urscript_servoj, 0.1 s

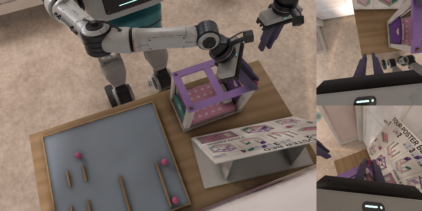R joints 107 -10 -94 58 -88 51 22, 583 244 228, 44 55 -71, 78 -63 0, 22. L joints 118 70 -101 99 -81 98 -156, 451 400 177, 10 -1 -99, -7 -100 0, 20. Torso joints 300. Base. Camera 823 -192 963, -37 15 -92, 41 91 -1
servoj([1.8598, -0.1778, -1.6362, 1.0066, -1.5319, 0.8831, 0.3816]) # right
rq_move(212) # right
servoj([2.0574, 1.2221, -1.7648, 1.7195, -1.4099, 1.7128, -2.7144]) # left
rq_move(215) # left
set_torso([0.300])
set_base([0.000, 0.000, 0.0000])

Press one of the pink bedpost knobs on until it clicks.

servoj([1.8581, -0.1782, -1.6379, 1.0089, -1.5315, 0.8854, 0.3839]) # right
rq_move(254) # right
servoj([2.0578, 1.2203, -1.7645, 1.7160, -1.4091, 1.7139, -2.7159]) # left
set_base([0.000, 0.000, -0.0002])
